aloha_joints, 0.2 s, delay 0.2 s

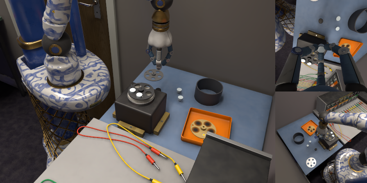R joints -57 13 -18 108 5 59 25, 366 266 972, 1 1 -100, 98 20 1, 18, tips 0 -17 146, 16 9 146, -14 8 146. Torso joints 474. Base. Camera 921 -311 1516, -58 49 -65, 65 76 -1
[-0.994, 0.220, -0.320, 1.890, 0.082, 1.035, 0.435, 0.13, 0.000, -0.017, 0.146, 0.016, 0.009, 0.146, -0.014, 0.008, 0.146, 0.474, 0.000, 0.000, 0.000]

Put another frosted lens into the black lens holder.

[-0.894, 0.075, -0.376, 2.111, 0.032, 0.961, 0.298, 0.02, 0.000, -0.011, 0.143, 0.007, 0.004, 0.142, -0.006, 0.003, 0.143, 0.474, 0.000, 0.000, 0.000]
